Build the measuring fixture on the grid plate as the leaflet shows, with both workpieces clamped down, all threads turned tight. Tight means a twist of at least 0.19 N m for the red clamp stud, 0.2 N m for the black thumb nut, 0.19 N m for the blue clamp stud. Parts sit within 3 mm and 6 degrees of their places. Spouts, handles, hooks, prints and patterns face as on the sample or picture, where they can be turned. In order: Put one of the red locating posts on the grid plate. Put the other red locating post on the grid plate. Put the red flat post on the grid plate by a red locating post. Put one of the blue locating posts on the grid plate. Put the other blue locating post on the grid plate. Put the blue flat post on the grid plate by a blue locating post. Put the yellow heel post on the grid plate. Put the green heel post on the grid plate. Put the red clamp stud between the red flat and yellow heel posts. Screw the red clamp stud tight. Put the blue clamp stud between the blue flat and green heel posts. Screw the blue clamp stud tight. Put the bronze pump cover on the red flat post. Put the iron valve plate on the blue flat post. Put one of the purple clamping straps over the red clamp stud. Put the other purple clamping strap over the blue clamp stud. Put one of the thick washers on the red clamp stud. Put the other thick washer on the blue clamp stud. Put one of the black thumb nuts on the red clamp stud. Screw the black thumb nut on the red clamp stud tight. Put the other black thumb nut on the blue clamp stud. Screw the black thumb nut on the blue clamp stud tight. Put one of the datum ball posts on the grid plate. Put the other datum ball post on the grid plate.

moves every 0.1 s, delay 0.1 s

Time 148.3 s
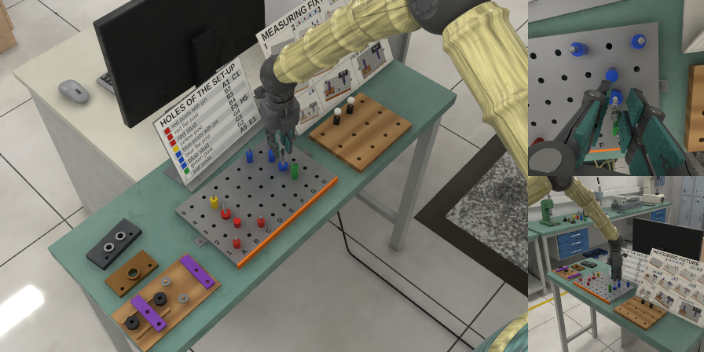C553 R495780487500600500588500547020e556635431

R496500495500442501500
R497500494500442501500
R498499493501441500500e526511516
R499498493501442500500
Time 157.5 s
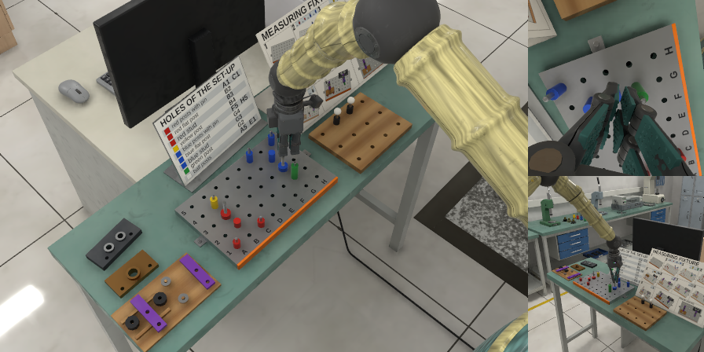C553 R500779484500600500508500400006e534632413

R499501497500525500500
R500501498500510499500
R500501499
hold
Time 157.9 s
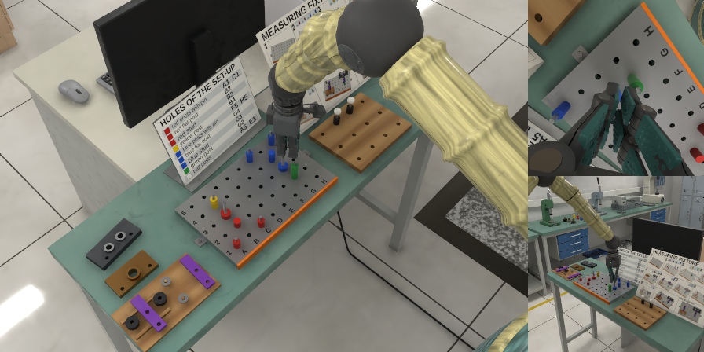C553 R500779483500600501478501403006e528633407

R500501499499500500525
hold
R500501500500500500500
hold
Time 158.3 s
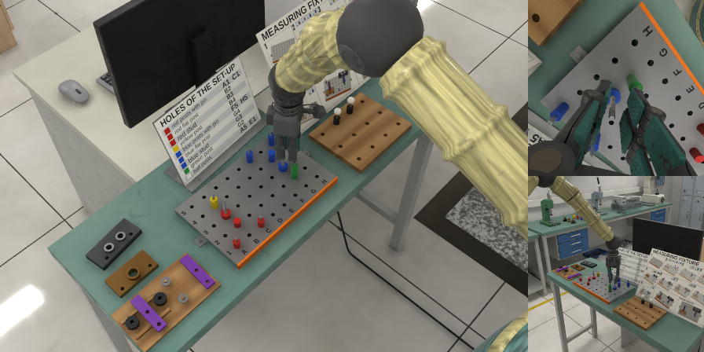C553 R500780483500600500478500403031e528633408

R500499500500498500500
R499498501500480500500e512496510
R498497504500460500500
R498497505500451500500
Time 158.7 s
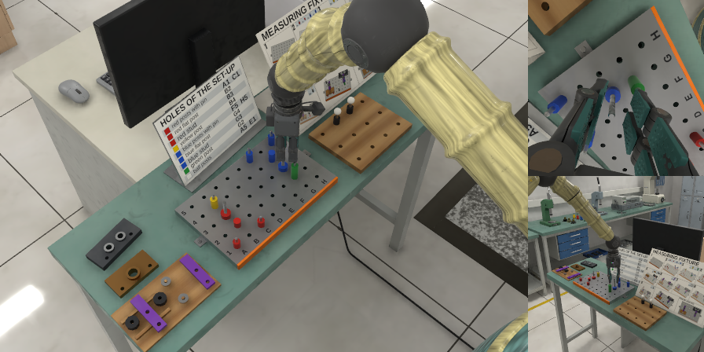C553 R500779484500600500499500400031e530633409

R497499504500449500500
R495500502500449501500
R495500501500449501500
R496499501500448500500
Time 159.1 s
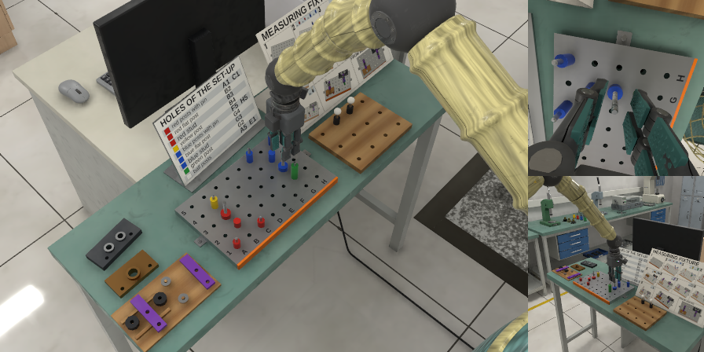C553 R498779485500600500569500428031e540631418

R497499500500449500500e525502519
R497500499500449500500
R497500498500449500500
R497499497500449501500
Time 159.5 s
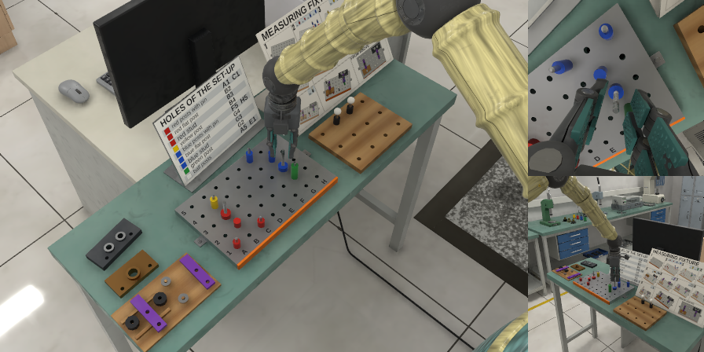C553 R497779485501600500600499499031e551632426

R498499497500449501500
R500499497501449500500e527506518
R501500498501450500500
R501500499500456500500
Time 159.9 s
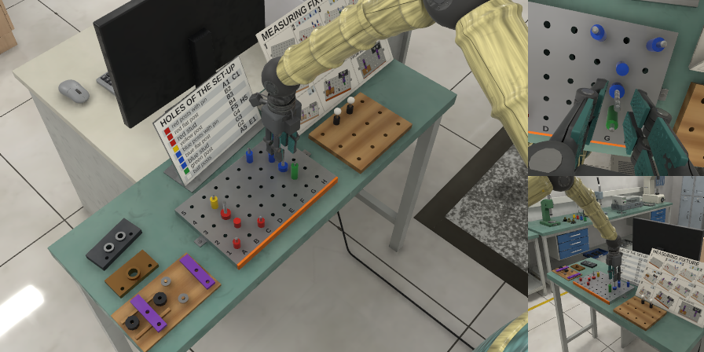C553 R497779484500600501571499570031e562634433

R500500499500464500500
R500499499500479500500
hold
hold
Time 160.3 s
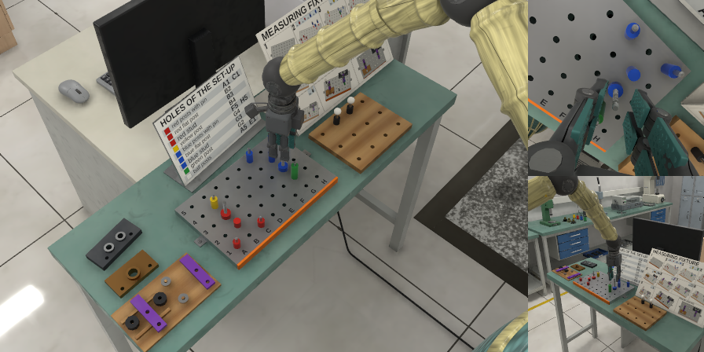C553 R497779484500600501534499594031e569637438

hold
R501503499
R502507499500501500500
R501512499
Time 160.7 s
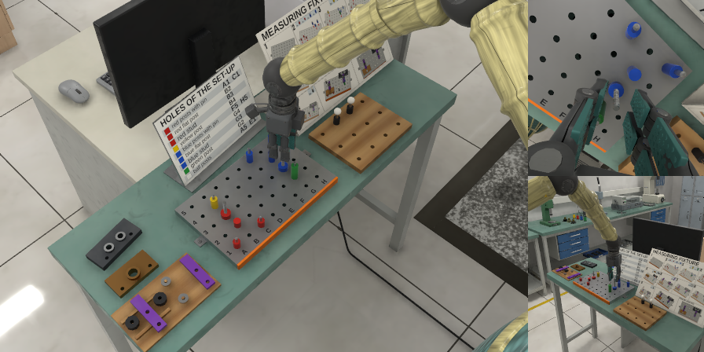C553 R497780484500600501535499594031e569637438

R500517500
R500519500
R500519500
R500519500
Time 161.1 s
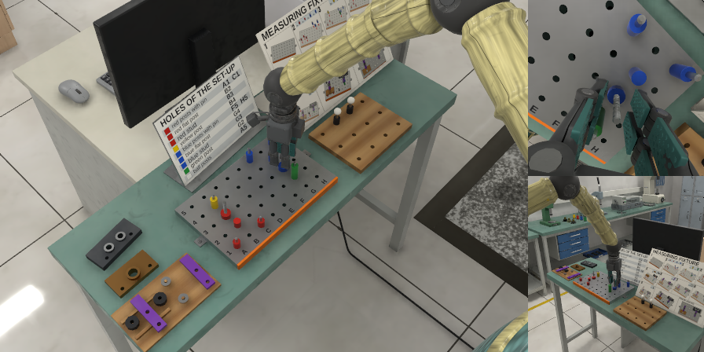C553 R498788484500600500535500594031e567642439

R500518499
R500514499
R500508500500500500469
R500504500
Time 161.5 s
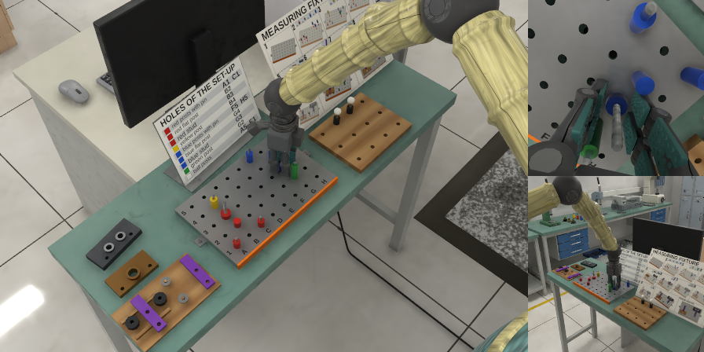C553 R497794484500600500535500594031e565647440

hold
hold
R500500499500503500500
R500500499500517500500
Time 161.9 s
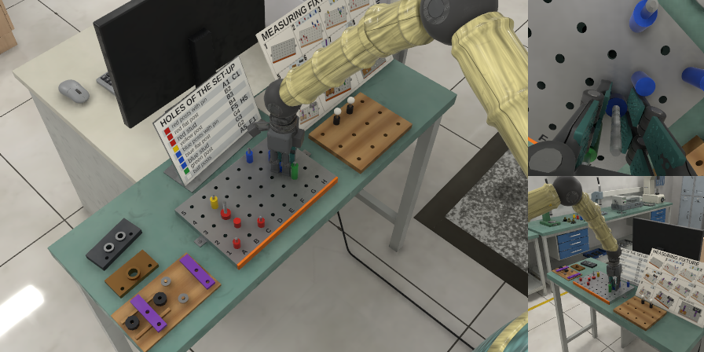C553 R498795484501600500536500593022e565648441

R500500499500532500500
R499500499500538500500e485494490
R499500499500539500500
R500500499500534500500
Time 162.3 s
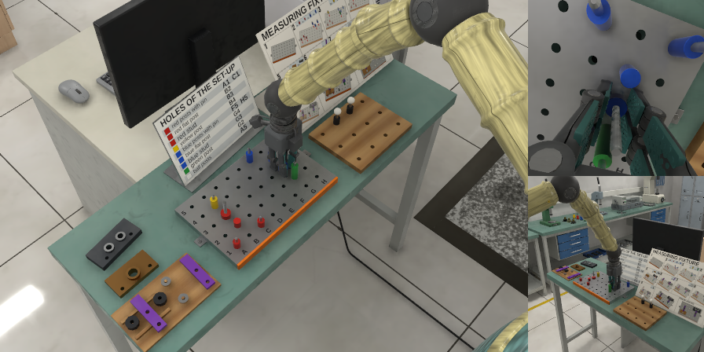C553 R498795484500600501573499568022e560646438

R500500499500528500500
R500500499500519500500
R500500499500510500500
R500500499500505500500
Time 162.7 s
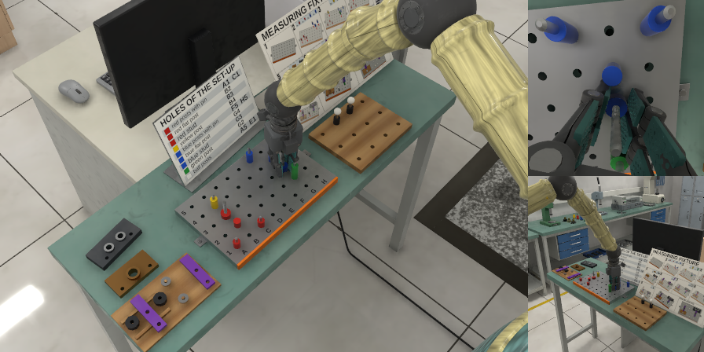C553 R498795484500600501592500539022e554644434

hold
hold
R500500499499502500510
R500500499499501500509
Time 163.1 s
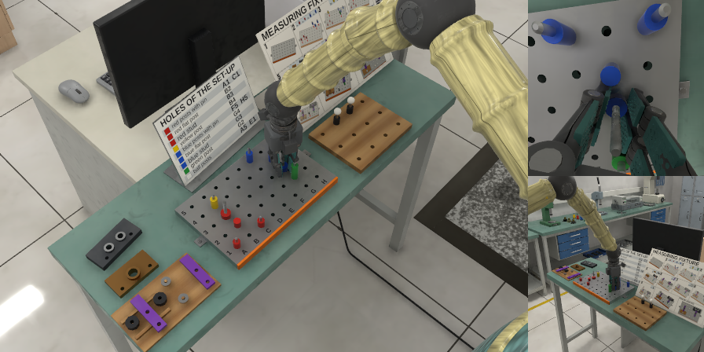C553 R498795484500600501593500537022e554644433

R500500500500501500500
R499499500
R499496500
R500490500
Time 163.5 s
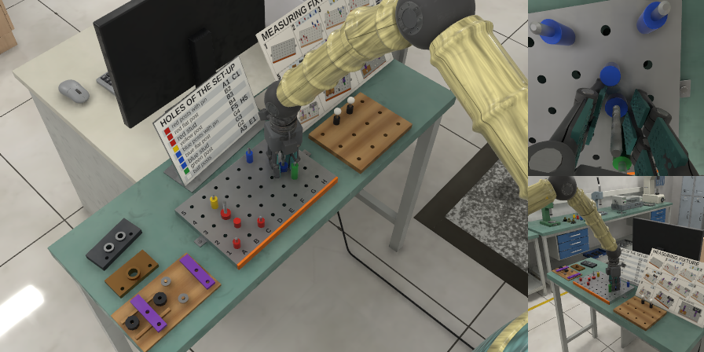C553 R497795484500600500594500535031e554644434

R500479500
R500466499
R500460499
R500461499
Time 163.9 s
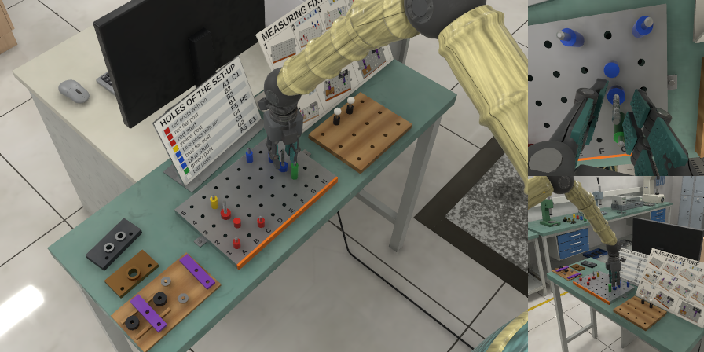C553 R498784484500600501594500535031e556637432

R500469500e510480494
R500480500e508488497
R500489500
hold
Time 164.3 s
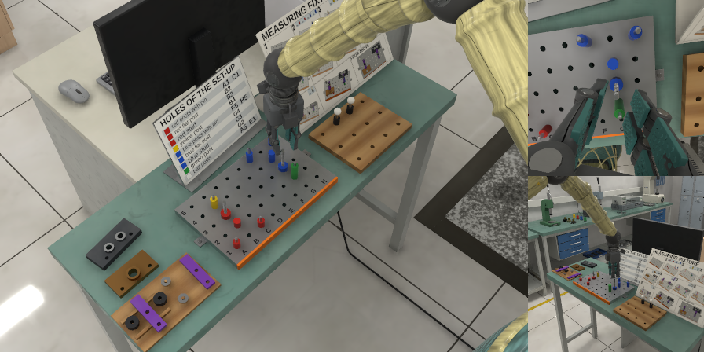C553 R498772484500600501594500535031e560628429

R499499500
hold
hold
B500500503
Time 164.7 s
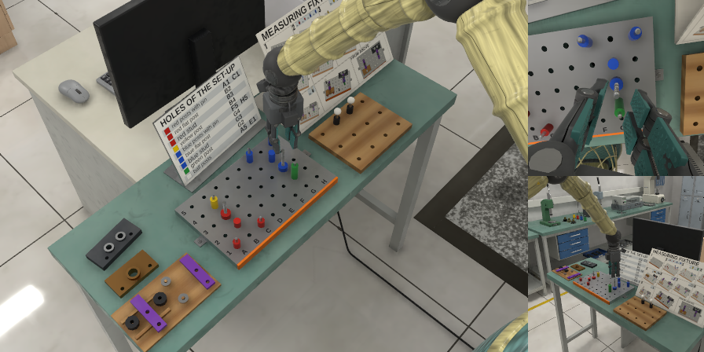C553 R497772484500600500594500535031e560628428

B500500514
B500500530
R497500498 B500500545
R496500498500499499500 B500500557
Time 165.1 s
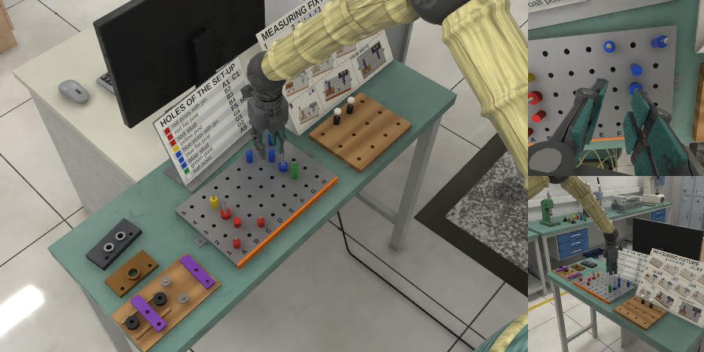C553 R485772479500600500591500541031e553628428

R498499498 B500500565
R499499498 B500500568
B500500568
B500500565
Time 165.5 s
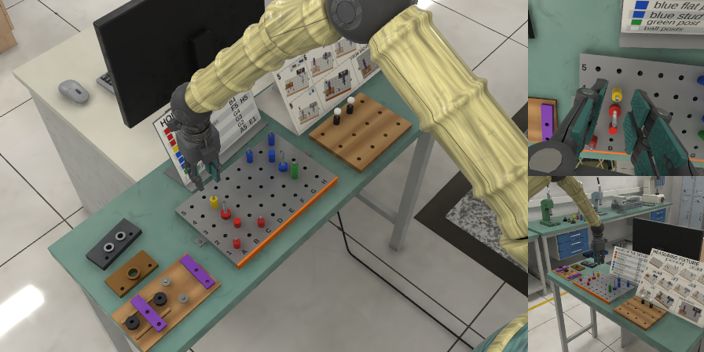C553 R447772455501600500581499559031e525628419

B500500557
R501500500 B500500545
R502499501 B500500530
R502499502 B500500515
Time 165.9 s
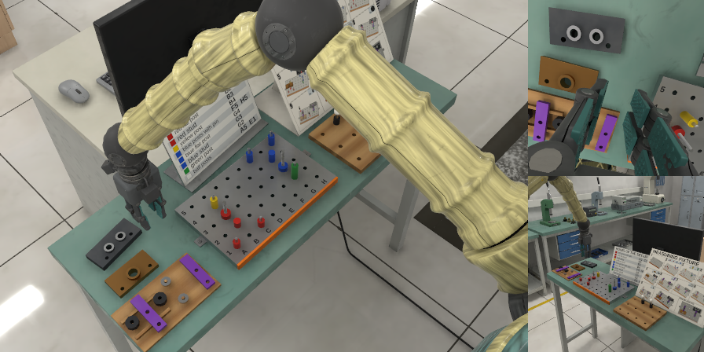C553 R420772431501600501570499571031e501628407

R503500503
R502500502
hold
hold
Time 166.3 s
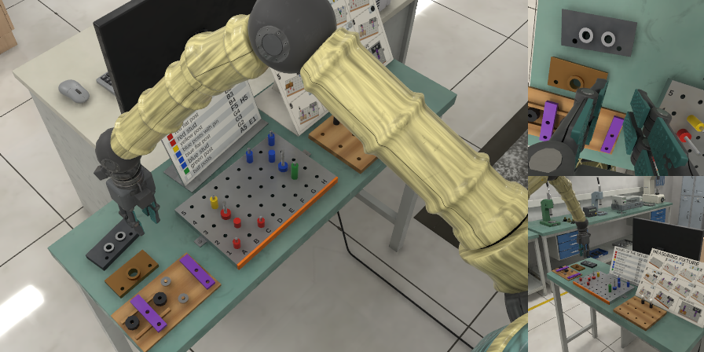C553 R419772429500600500569499572031e499628405

R498503496500509500500
R497507492500519500500
R495512486500531500500
R493515482500541499515
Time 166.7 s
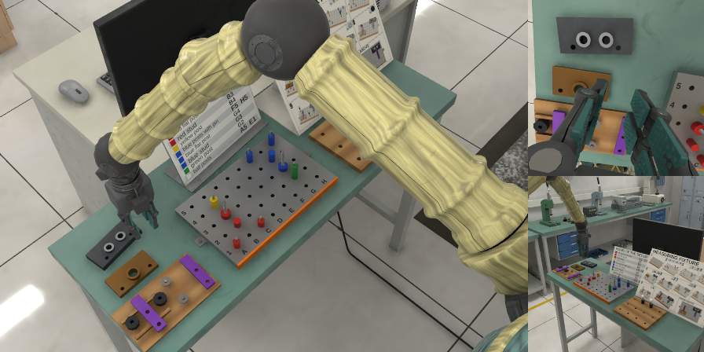C553 R418774427500600500583500556031e496628402

R492517480500546499500
R492517481501547500500
R493518481501547500500e477511465
R493519481500547500500
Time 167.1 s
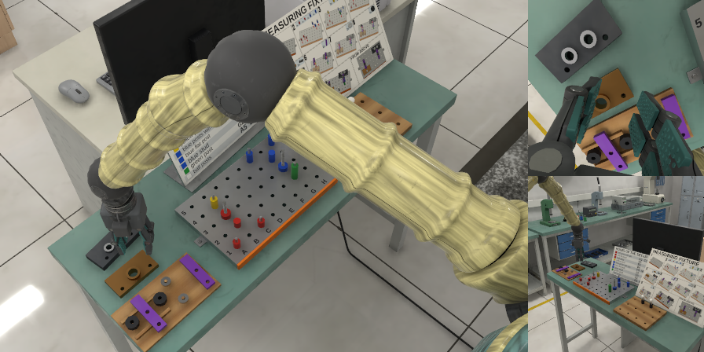C553 R414781419501600500599499490046e485632387

R493519482500544500500
R493520483501540500500
R495517489501525500500
R498513495500510500500
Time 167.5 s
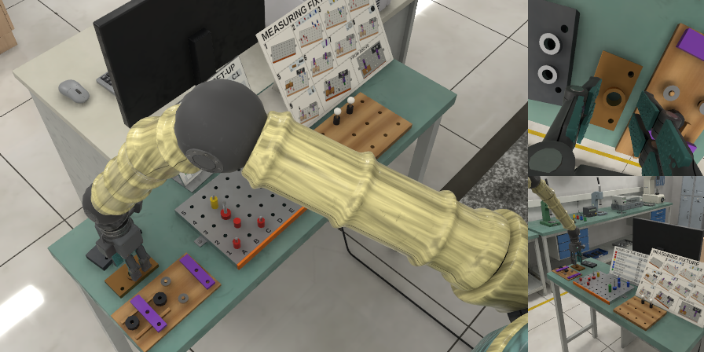C553 R411790411501600501574500433046e476639372

R500507500500503500500
hold
R500500499
hold
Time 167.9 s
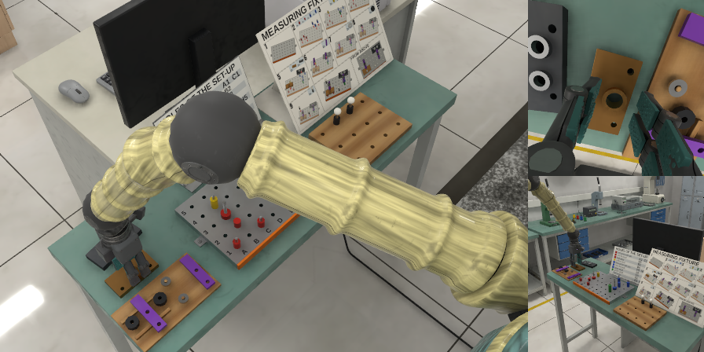C553 R411793411501600500571500429046e474642370

hold
hold
R499496503
R497492504500499501524
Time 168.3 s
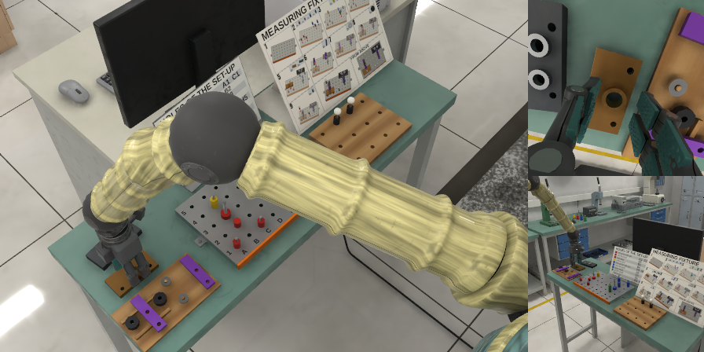C553 R411793411501600500571500430046e474642370

R496494504499498501500
R496500504
R497506503
R499508500
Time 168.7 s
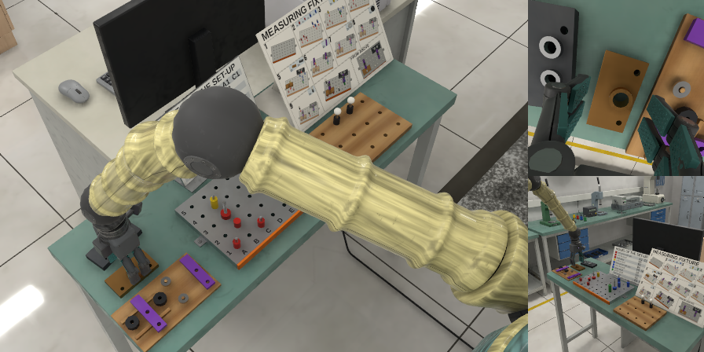C553 R409791413500600500572500431070e475642372

R501505499
hold
hold
R500500500
